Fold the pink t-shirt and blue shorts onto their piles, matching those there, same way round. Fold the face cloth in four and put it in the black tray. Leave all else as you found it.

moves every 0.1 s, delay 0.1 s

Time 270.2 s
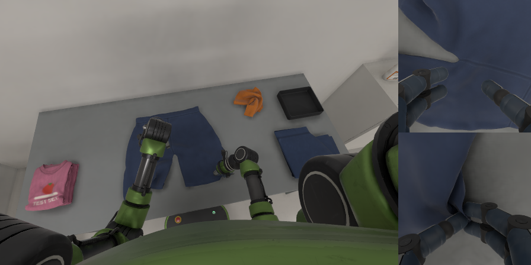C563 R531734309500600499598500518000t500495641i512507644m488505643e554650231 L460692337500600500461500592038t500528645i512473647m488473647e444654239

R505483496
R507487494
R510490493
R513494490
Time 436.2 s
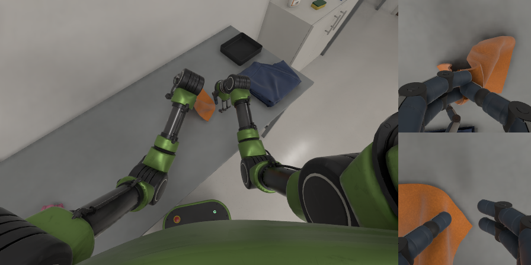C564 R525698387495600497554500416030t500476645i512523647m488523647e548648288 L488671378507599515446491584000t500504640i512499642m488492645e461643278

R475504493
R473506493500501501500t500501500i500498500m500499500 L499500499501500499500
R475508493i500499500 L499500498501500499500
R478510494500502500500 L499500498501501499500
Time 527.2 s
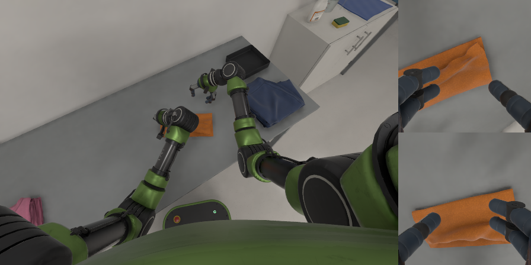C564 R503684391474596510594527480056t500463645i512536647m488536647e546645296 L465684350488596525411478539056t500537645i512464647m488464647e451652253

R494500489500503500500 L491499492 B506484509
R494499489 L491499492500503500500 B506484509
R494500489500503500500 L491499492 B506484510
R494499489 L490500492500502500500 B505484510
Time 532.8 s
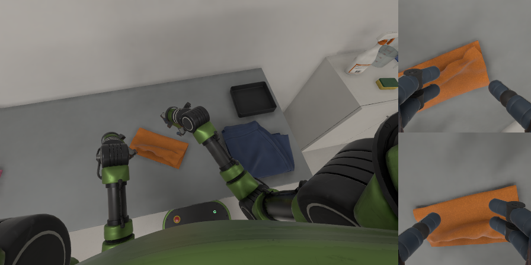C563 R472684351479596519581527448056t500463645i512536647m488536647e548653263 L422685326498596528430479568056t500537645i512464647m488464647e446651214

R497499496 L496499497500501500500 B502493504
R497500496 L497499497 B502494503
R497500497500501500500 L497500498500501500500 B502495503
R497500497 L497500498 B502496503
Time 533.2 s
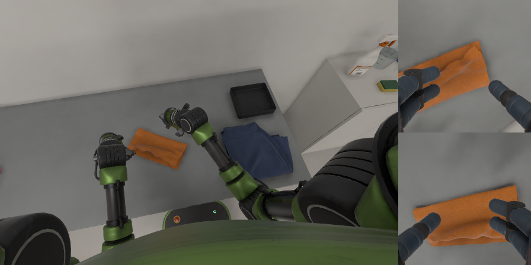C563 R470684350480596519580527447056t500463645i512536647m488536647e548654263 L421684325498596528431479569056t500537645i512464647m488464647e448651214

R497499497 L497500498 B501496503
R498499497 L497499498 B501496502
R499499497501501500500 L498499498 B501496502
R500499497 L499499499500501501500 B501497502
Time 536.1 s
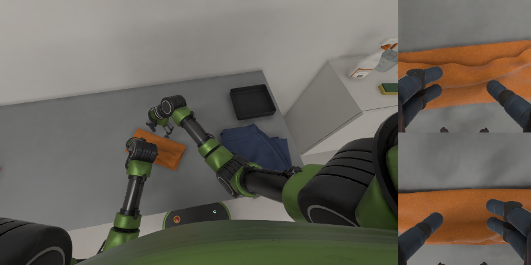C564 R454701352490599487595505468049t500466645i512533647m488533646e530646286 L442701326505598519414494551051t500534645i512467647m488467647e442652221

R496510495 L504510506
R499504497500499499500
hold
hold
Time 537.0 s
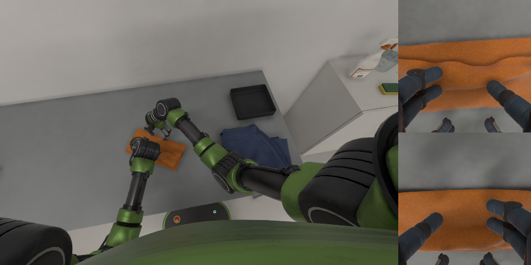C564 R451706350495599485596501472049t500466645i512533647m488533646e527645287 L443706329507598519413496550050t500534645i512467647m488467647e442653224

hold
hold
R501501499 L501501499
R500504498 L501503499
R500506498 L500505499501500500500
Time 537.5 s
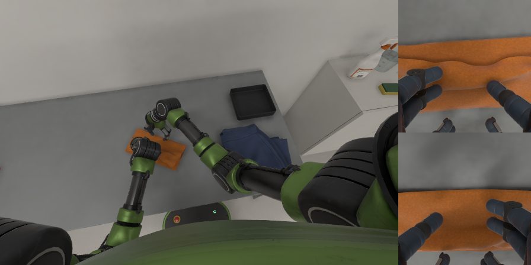C564 R451706350495599485596501472049t500466645i512533647m488533646e527645287 L444707329507598519413496550050t500534645i512467647m488467647e442653224

R500508497 L500507499
R500508497 L500509498
R500509497 L500510497
R500508498 L499509495
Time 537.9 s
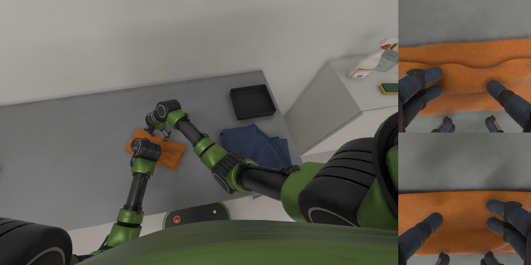C564 R451709350495599485596501472049t500466645i512533647m488533646e527645287 L444709329507598520413496550050t500534645i512467647m488467647e442653223

R500507498 L498508494
R500505498 L498506494
R501504498 L499504494
L500502496
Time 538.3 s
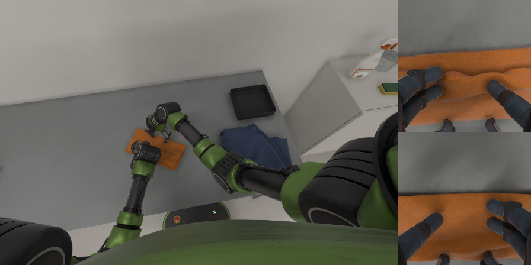C564 R451712349495599485596501472049t500466645i512533647m488533646e526645287 L443712327507598520413496550050t500534645i512467647m488467647e442653222

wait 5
R501499500
hold
hold
R501500499
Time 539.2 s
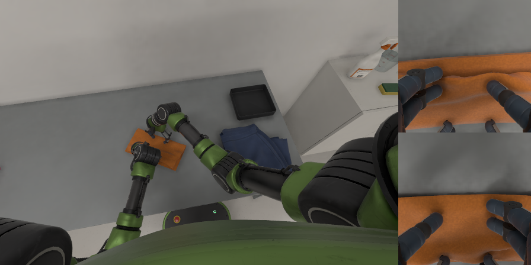C564 R451712349495599485596501472049t500466645i512533647m488533646e527645287 L443713326507598520413496550050t500534645i512467647m488467647e442652221

R501501499 L501501500
R501502499 L501502500
R500503499 L501502500
R500503499 L500502500
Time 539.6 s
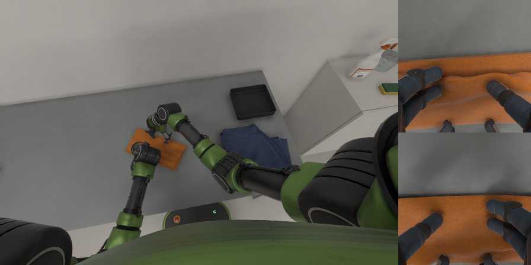C564 R451713349495599485596501472049t500466645i512533647m488533646e527645287 L443713327507598520413496550050t500534645i512467647m488467647e442652221

hold
hold
R501501498 L501501499m500501500
R501502498
L501502500
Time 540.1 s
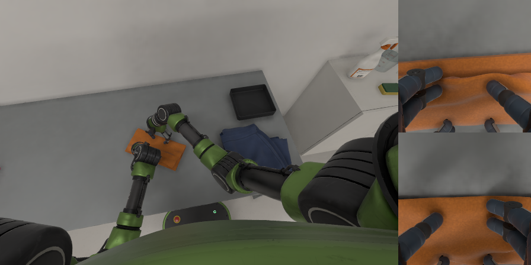C563 R451714349495599485596501472049t500466645i512533647m488533646e526645288 L443714327507598520413496550050t500534645i512467647m488467647e442652222

R500502499t500504500i500497500m500497500 L500502500t500496499i500503499m500504499
R498502499t500513497i500491498m500491498 L499501501t500487497i500510498m500510498
R497502500t500522493i500483496m500483496 L498501501t500478494i500517496m500517496
R496501500t500528490i500477494m500478494 L497501502t500473490i500522494m500522494
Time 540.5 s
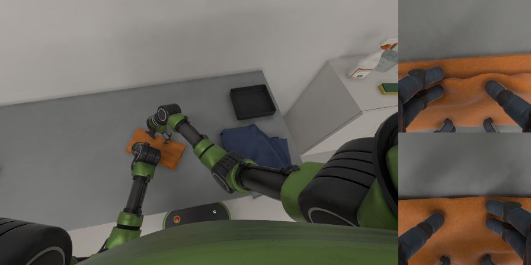C563 R451714349495599485596501472037t500474644i512528645m488527645e526645288 L442714327507598520413496550037t500526644i512473645m488473646e442653222

R496501501t500522492i500480495m500480495 L497501502t500478491i500520494m500520494
R497500500t500511497i500487498 L497501502t500488497i500512498m500512498
R497500500t500503501i500494500m500494500 L497501501t500497502i500505501m500506500
R497501500t500499503i500497501m500498501 L497501501t500500503i500502501m500503501
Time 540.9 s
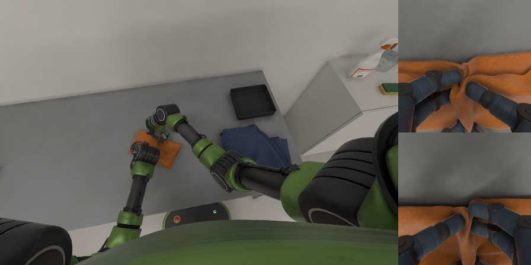C564 R449715349495599485596501472003t500492638i512513642m488512642e525644288 L442714328507598520413496550004t500508638i512488642m488487642e442653222

R496502500i500498501 L497501501m500504500
R496502501t500498503i500499501m500500501 L497502502t500501502i500501500m500503500
R496503501t500501501i500496500m500497500 L497502502t500497500i500504499m500506499
R497503500 L496502502i500505499
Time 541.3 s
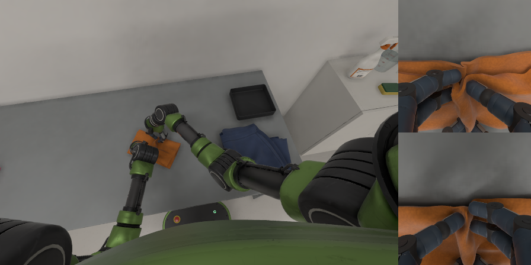C563 R448715350495599485596501472005t500491641i512513645m488512644e524643290 L440714329507598520413496550006t500510641i512488644m488486645e442653223

R497503500t500507497i500491497m500491497 L496502502t500489496i500511497m500512496
R497502500t500510496i500488496m500489496 L496503501t500485493i500514495m500516494
R497502500t500516491i500483493m500484493 L497503501t500483491i500516494m500518493
Rt500517491i500483493m500483493 L498502500t500482490i500516493m500519492
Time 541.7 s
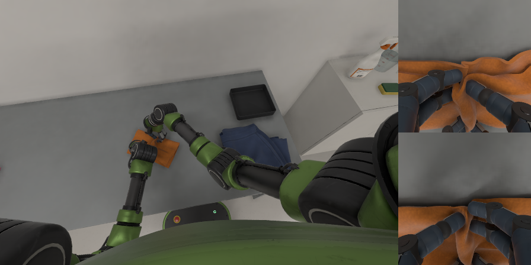C563 R447715350495599485596501472002t500492641i512512644m488511645e523643291 L439714330507598520413496550003t500508642i512489644m488487645e442653224

R498502499i500483493 L498502500i500516493
Rt500518491i500483493
Rt500518490m500483492
R500503499i500483493
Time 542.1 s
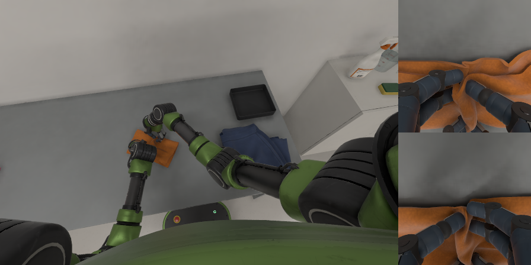C563 R446715351495599485596501472001t500493641i512511644m488510645e522642291 L439714330507598520413496550002t500508641i512490644m488488645e443653224

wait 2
L500503499
hold
R500502499
R500500499 L499500499
R500497499 L499497499
R500493499 L500493499
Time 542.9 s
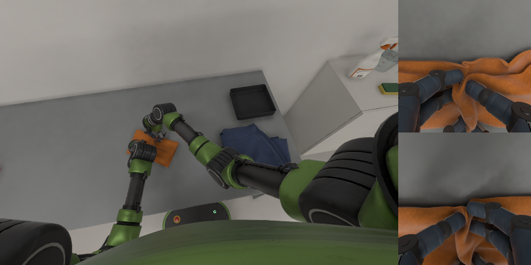C563 R446714351495599485596501472001t500493641i512511644m488510645e522642291 L439714330507598520413496550002t500508642i512490644m488488645e443653224

R501489498 L500489499
R501484498i500483492 L501485498
R501481498i500483492 L501482499
R501480499 L501482499
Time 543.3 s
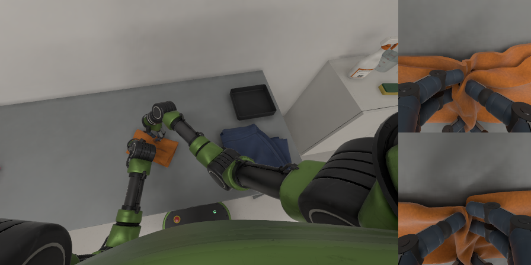C564 R446711350495599485596501472000t500493641i512510645m488510645e523643289 L439710329507598520413496550001t500508642i512491644m488489645e443653223

R501481499 L501481500
R501482499 L500483499
R501484500 L500484499
R501487499 L500487499
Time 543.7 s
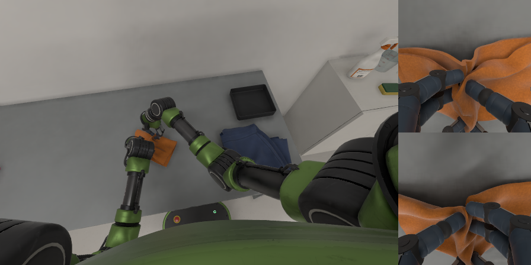C564 R446704350495599485596501472000t500493641i512510645m488510645e524643289 L439704329507598520413496550001t500508642i512491644m488489645e443653223

R501490499 L501490499
hold
L501497500
hold
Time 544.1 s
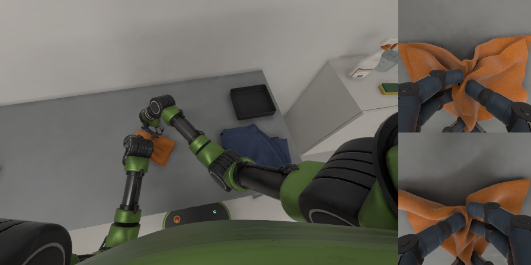C564 R446701350495599485596501472000t500493641i512510645m488510645e524644289 L439701329507598520413496550001t500508642i512491644m488489645e443653223

R500499500
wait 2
R501499499
hold
R501496499 L501496498
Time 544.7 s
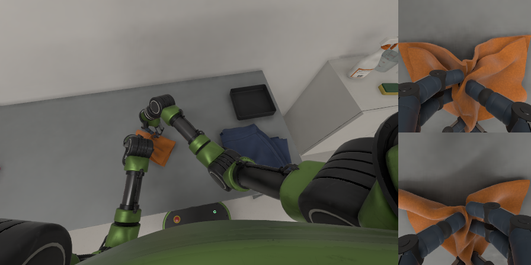C564 R446701350495599485596501472000t500493641i512510645m488510645e524643289 L439701330507598520413496550001t500508642i512491644m488489645e443653224

R501491499 L501491498500499500500
R501484499501499501500 L501483497499498500500
R501476500 L500476497
R501470500 L500469498499498501500
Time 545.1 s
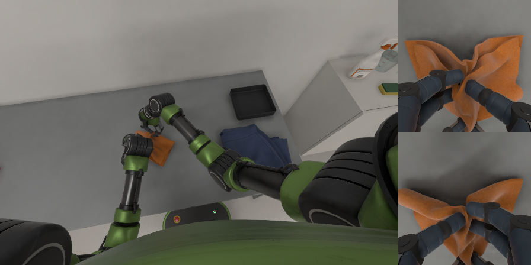C564 R446698350494599486596502473000t500493641i512510645m488510645e524644289 L439698329507598520413497549001t500508642i512491644m488489645e443653224

R501465501500500501500 L501465498499498501500
R502462502501501501500 L502463499
R504461503501501502500 L502462500499499502500
R507461505501502503500 L504462503500501503500
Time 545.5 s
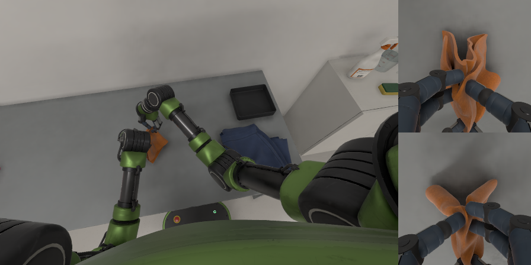C564 R446686351493599487596503472000t500493641i512510645m488510645e524643289 L439686329506598519412496547001t500508642i512491644m488489645e443653226

R512462508501504503500 L507462507501503504500
R517463511501506504500 L510463511501504504500
R520466513502507504500 L513466514501505504500
R523472514502508504500 L515472516502506503500
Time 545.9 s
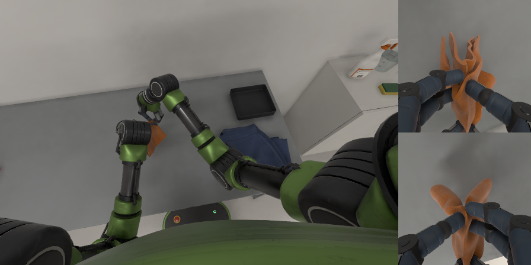C564 R450673354488599488594507468000t500493641i512510645m488510645e525644290 L441673332502598520414492550001t500508642i512491644m488489645e443654232

R523479515502509504500 L516479518502507503500
R526484517502510504500 L517484520503509502500
R527487519503510504500 L518487523503510503500
R530488521503511504500 L520488526503511503500
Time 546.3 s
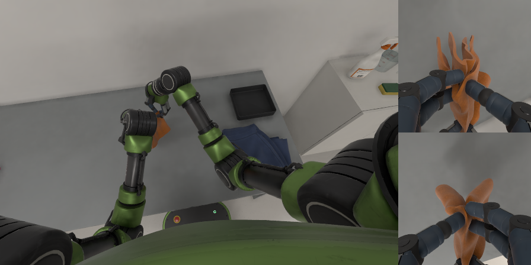C564 R458666359482598492590513458000t500493641i512509644m488510645e529645290 L446666338501598522419488557001t500508642i512491644m488489645e445654240

R532489522503512504500 L522490528503511503500
R534491523503513504500 L524491529503512503500
R535493523503513503500 L525493530503513503500
R535495522503512503500 L526495530503513504500
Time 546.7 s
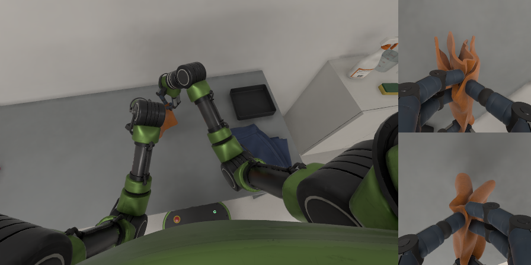C564 R469663367477597499582519446000t500493641i512509644m488510645e534646289 L453663348500597525427483567001t500508642i512491644m488489645e447653248

R534496522504512503500 L526497530503513504500
R534497520503512502500 L525498529503513503500
R534498519503512502500 L526499527503513502500
R534499519503511501500 L526500526503512502500
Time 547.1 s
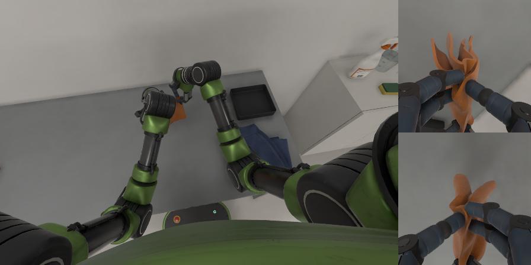C564 R480662375474596506573523436000t500493641i512509644m488510645e538647288 L462662359500596528439478576001t500508642i512491644m488489644e450652256

R534500518503511501500 L527500526503512502500i500516493
R533499517503510501500 L526500525502511501500
R531499515502509501500 L525500523502511501500
R526499513502508501500 L522500520502510500500
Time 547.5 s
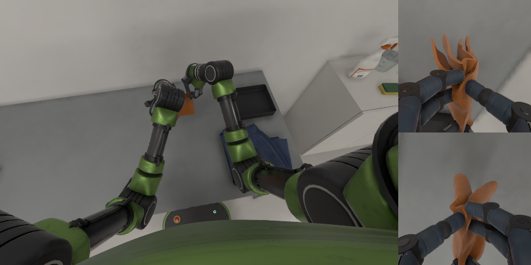C564 R493662382473596513563527427000t500493641i512509644m488510645e543648287 L473661369502595530452475584001t500508642i512491644m488490644e453649264

R521499510502507501500 L518500515502508500500t500481490
R514499506 L511500510502505500500
hold
L501500501
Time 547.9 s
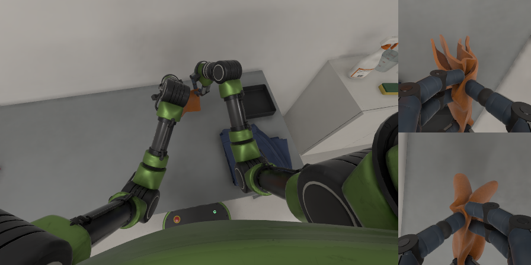C564 R499662385473595516558529424000t500493641i512509644m488510645e544649286 L477662373504595531458473587000t500508642i512491644m488490644e455648266

hold
hold
hold
hold
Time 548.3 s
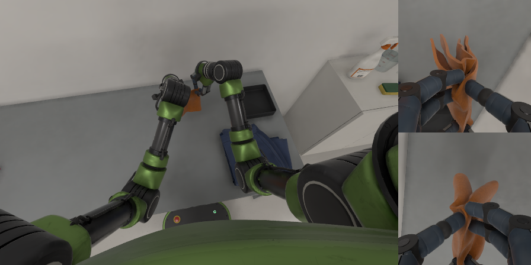C564 R499662385473595516558529424000t500493641i512509644m488510645e544649286 L478662374504595532458473587000t500508642i512491644m488490644e455648266

hold
hold
hold
hold
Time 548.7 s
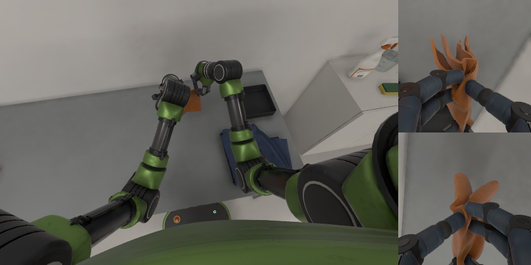C564 R499662385473595516558529424000t500493641i512509644m488510645e544649286 L478662374504595532458473587000t500508642i512491644m488490644e455648266

hold
B501497498
B504487491
R501500500500501500500 L501499499 B507473481
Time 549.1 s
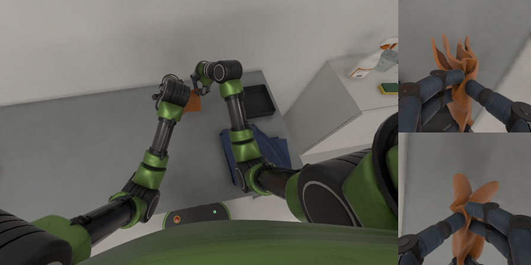C563 R499661385474595516558529424000t500493641i512509644m488510645e545649287 L478662374505595532458473587000t500508642i512491644m488490644e455648266

B510460471
Lm500518493 B513450464
R507500501 B514445461
Lm500518492 B514447462
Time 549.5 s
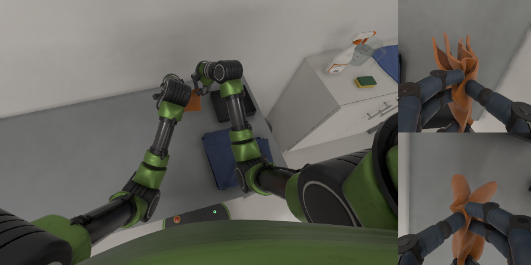C564 R499662385474595516558529424000t500493641i512509644m488510645e545649286 L478662374504595532458473587000t500508642i512491644m488490645e455648266

Li500516492 B512454466
B509465474
B505479484
hold
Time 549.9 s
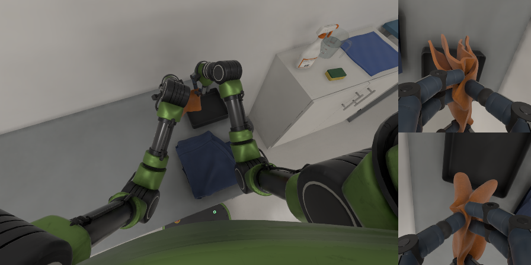C564 R497662384473595516558529424000t500493641i512509644m488510645e540649284 L477662373504595532459473587000t500508642i512491644m488490645e451648264

hold
hold
hold
R505500501500500500500
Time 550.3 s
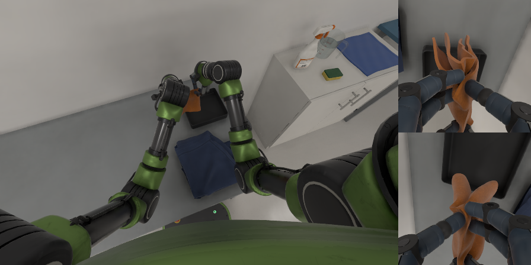C563 R499661385474595516558529424000t500493641i512509644m488510645e546649287 L478662374505595532458473587000t500508642i512491644m488490645e456648267

hold
R502499499
hold
hold
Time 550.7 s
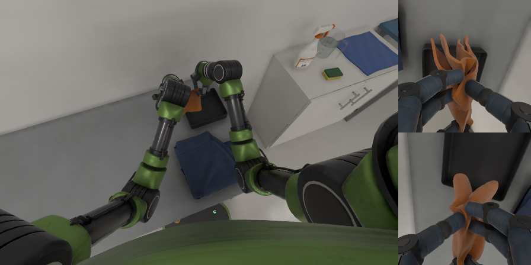C564 R499662385474595516558529424000t500493641i512509644m488510645e544649286 L478662374504595532458473587000t500508642i512491644m488490645e454648266

hold
hold
hold
hold
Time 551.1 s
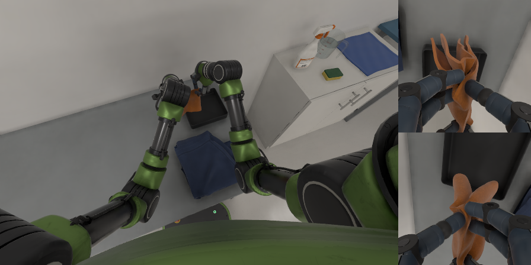C564 R499662385474595516558529424000t500493641i512509644m488510645e544649286 L478662374505595532458473587000t500508642i512491644m488490645e455648266

L500499499
hold
hold
hold
hold
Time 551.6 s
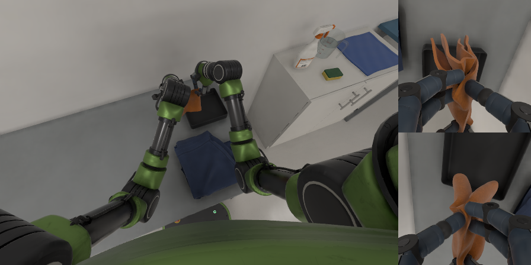C564 R499662385474595516558529424000t500493641i512509644m488510645e544649286 L478662374504595532458473587000t500508642i512491644m488490645e455648266

hold
hold
R501499503 L501499503
R503499507501501500500 L503499508501501500500
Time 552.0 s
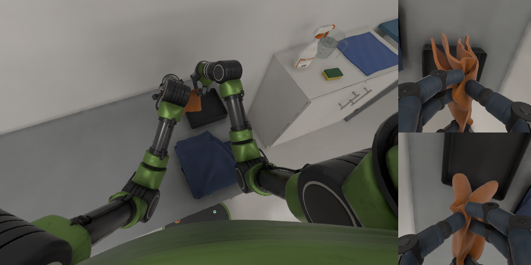C564 R499662385474595516558529424000t500493641i512509644m488510645e544649286 L478662374504595532458473587000t500508642i512491644m488490645e455648266

R506500514501502501500 L505500515502501501500
R508500519502503501500 L507501521502502501500
R509500524502504502500 L508501526503502502500
R509501526503504502500m500483492 L508500529503503502500
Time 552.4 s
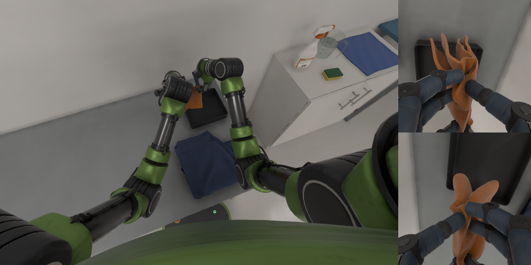C564 R501662390474595518556530423000t500493641i512509644m488510645e544648289 L480662380504594533460471587000t500508642i512491644m488490645e456647270

R509501528504504502500 L508501530504503502500
R508502528504504501500 L508501530504503501500
R508502529504504502500 L507502530504502501500
R506502529504504502500 L506502531504502502500
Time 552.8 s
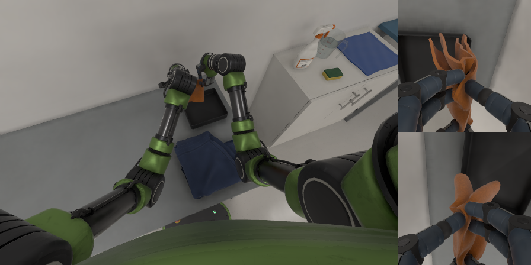C564 R504663400472593522552534421000t500493641i512509644m488510645e545646293 L483663390503593536463467587000t500508642i512491644m488490645e458644276

R506503528504504502500 L505503531505502502500
R505504528504503502500 L505503531505502502500
R505505528505503502500 L504505530505502502500
R504506529505503502500 L503506530505502502500
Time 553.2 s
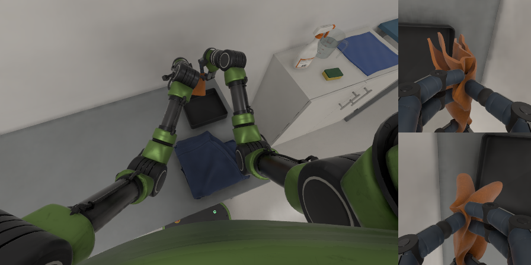C564 R506664411471592527548538421000t500493641i512509644m488510645e545644298 L485664401502591541466462586000t500508642i512491644m488490645e461640283

R503507528505503502500 L502507530505502501500
R503508529505503502500 L502508530505502501500
R502509527505503502500 L501509528505502501500
R501508524505503501500 L500508525505502502500
